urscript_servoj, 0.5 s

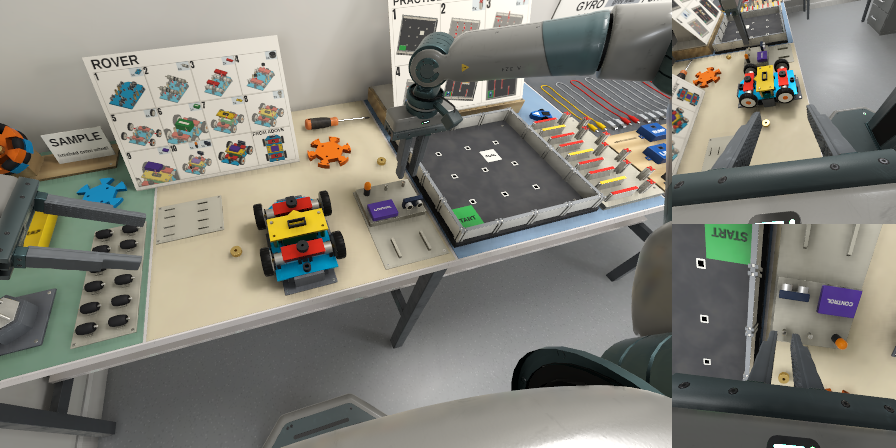R joints 100 50 -115 101 -87 72 -131, 607 -332 66, 0 0 -100, 0 100 0, 22. L joints 75 74 -79 123 -52 51 -58, 463 200 196, 0 -82 -57, -100 0 0, 70. Torso joints 657. Base. Camera 126 -20 589, 57 -17 -80, -27 -96 0
servoj([1.7485, 0.8785, -1.9998, 1.7550, -1.5161, 1.2627, -2.2932]) # right
rq_move(212) # right
servoj([1.3095, 1.2957, -1.3864, 2.1549, -0.9018, 0.8936, -1.0100]) # left
rq_move(116) # left
set_torso([0.657])
set_base([0.000, 0.000, 0.0000])

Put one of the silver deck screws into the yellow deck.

servoj([1.7123, 0.8668, -2.0246, 1.7406, -1.5423, 1.2147, -2.2975]) # right
servoj([1.3126, 1.2963, -1.3846, 2.1557, -0.9003, 0.8960, -1.0068]) # left
set_torso([0.655])
set_base([0.000, 0.000, 0.0002])
